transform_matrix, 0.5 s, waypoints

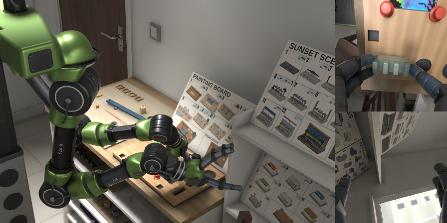R 398 -550 1129, 68 -69 24, -17 17 97, 126, tips 0 -75 146, 12 74 147, -12 74 147. L 432 -253 908, -2 0 -100, 100 -1 -2, 51, tips 0 35 145, 12 -34 146, -12 -34 146. Base. Camera -434 -1238 1952, 55 66 -51, 77 -64 1
right matrix: 0.716 -0.170 0.677 0.398 0.698 0.172 -0.695 -0.550 0.002 0.970 0.242 1.129; gripper: 0.126; thumb: 0.000 -0.075 0.146; index: 0.012 0.074 0.147; middle: -0.012 0.074 0.147
left matrix: 0.014 1.000 -0.021 0.432 1.000 -0.014 -0.003 -0.253 -0.003 -0.021 -1.000 0.908; gripper: 0.051; thumb: 0.000 0.035 0.145; index: 0.012 -0.034 0.146; middle: -0.012 -0.034 0.146
base: 0.000 0.000 0.000

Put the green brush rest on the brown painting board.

right matrix: 0.718 -0.168 0.676 0.397 0.696 0.172 -0.697 -0.551 0.001 0.971 0.241 1.129
left gripper: 0.036; thumb: 0.000 0.026 0.143; index: 0.012 -0.027 0.145; middle: -0.012 -0.027 0.146
base: 0.000 -0.004 0.000
